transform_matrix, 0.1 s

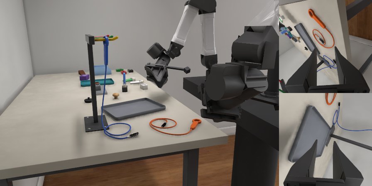R 365 -186 94, 55 71 -43, 23 37 90, 32. L 318 228 94, 22 -76 -61, 15 65 -75, 36. Camera 643 805 331, -18 -95 -26, -98 19 -3
right matrix: -0.800 0.228 0.555 0.365 0.598 0.365 0.713 -0.186 -0.040 0.903 -0.429 0.094; gripper: 0.032
left matrix: -0.964 0.151 0.218 0.318 -0.070 0.647 -0.759 0.228 -0.256 -0.747 -0.613 0.094; gripper: 0.036

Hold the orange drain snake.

right matrix: -0.832 0.151 0.534 0.370 0.541 0.441 0.716 -0.174 -0.128 0.884 -0.449 0.093
left matrix: -0.945 0.281 0.168 0.320 0.060 0.651 -0.756 0.218 -0.322 -0.705 -0.632 0.093
